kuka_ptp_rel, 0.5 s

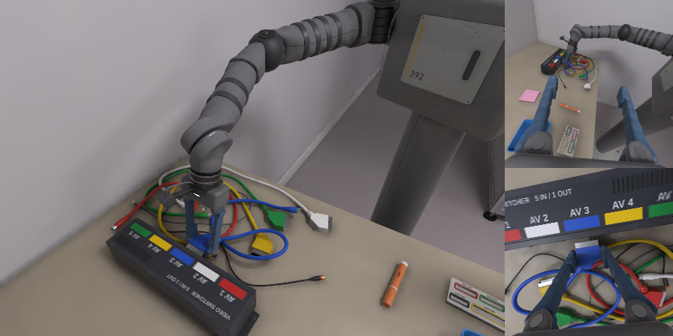R joints 84 14 -103 54 -112 74 -3, 715 -88 46, 20 8 -98, 42 -91 1, 46. L joints -4 32 58 135 -103 125 -64, 302 318 332, 45 -84 -29, -86 -49 10, 124. Camera 827 320 579, -41 -67 -62, -85 53 -1

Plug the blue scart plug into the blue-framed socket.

R: PTP_REL {A1 -0.43, A2 -2.13, A3 0.29, A4 -4.21, A5 0.89, A6 0.24, A7 -2.38}
R: GRIP(35.7)
L: PTP_REL {A1 0.01, A2 0.02, A3 -0.06, A4 -0.03, A5 -0.03, A6 -0.03, A7 0.00}
